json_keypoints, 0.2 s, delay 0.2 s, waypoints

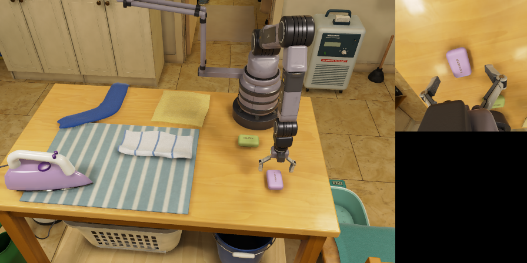R 370 51 65, -1 0 -100, 5 -100 0, 90. Camera 1193 -132 985, -73 -7 -68, -9 100 0
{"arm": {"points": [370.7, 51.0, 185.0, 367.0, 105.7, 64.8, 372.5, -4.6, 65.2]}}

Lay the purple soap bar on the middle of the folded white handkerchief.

{"arm": {"points": [370.2, 54.9, 143.0, 366.2, 103.1, 22.9, 372.5, 5.9, 23.1]}}
